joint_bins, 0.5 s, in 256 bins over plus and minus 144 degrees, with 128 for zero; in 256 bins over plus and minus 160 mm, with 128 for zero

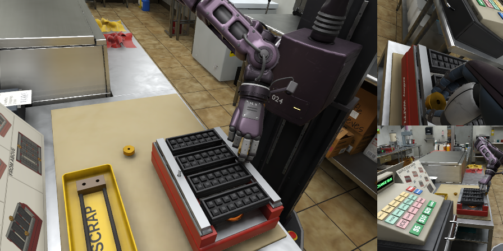R joints 128 24 -113 133 71 -55 87, 384 34 114, -1 0 -100, 86 52 -1, 21, tips 13 23 104, 20 56 105, 5 57 105, -8 34 51, -17 33 46. Torso joints 538. Base. Camera 797 207 484, -62 -51 -60, -70 71 11

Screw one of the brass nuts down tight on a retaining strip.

137 108 123 117 152 114 168 23 128 125 130 128 130 130 128 131 129 127 129 126 128 129 126 128 128 128 128
